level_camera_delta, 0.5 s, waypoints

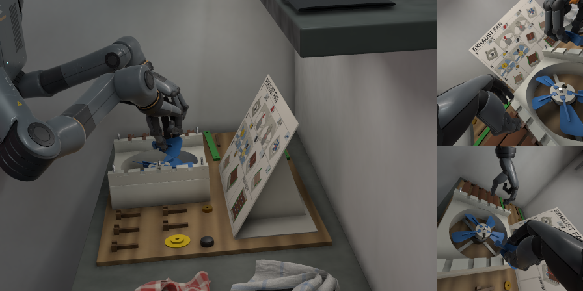R -163 569 1506, 4 100 2, 47 -3 88, 4, tips 17 43 122, 25 63 124, 6 63 123, -14 43 56. L -177 580 1738, 1 100 0, -98 0 20, 43, tips 17 -17 124, 26 -77 125, 6 -77 124, -13 -40 67. Base. Camera 741, -2 36 93, 100 5 0

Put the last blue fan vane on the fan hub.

R480530550473592537496t501506498i500497500m500498500r500498501 L500500501500500500501t499500500i500500500m500500500r500500500 B500500500
